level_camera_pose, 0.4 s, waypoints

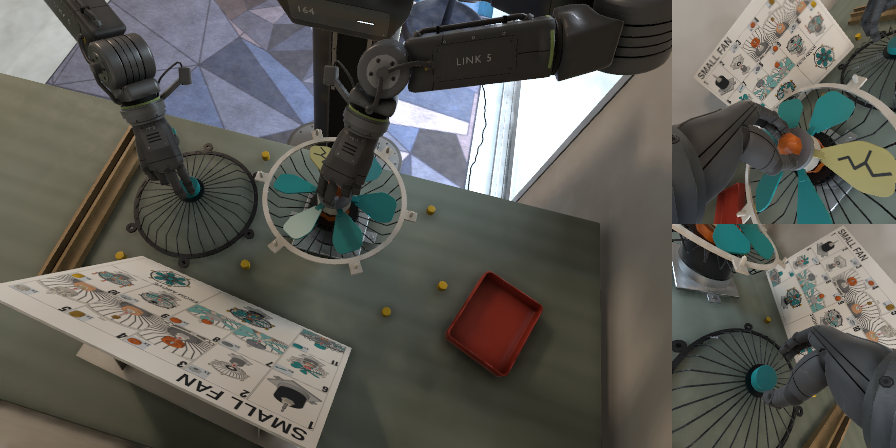R -249 631 387, 0 100 0, 37 0 -93, 55, tips 12 5 104, 20 73 106, 5 73 105, -8 34 56, -18 33 50. L 23 572 336, 1 100 2, 48 -2 88, 22, tips 12 -23 104, 21 -58 105, 5 -57 105, -9 -34 50, -18 -34 46. Base. Camera 732, 3 90 42, 100 -4 0
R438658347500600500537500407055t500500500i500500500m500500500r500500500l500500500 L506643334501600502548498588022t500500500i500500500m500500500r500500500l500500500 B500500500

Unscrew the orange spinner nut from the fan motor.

Rm500501500l501500500 L505643334499600499451500587008t502493498i499505499m500504499r500500498l500500499
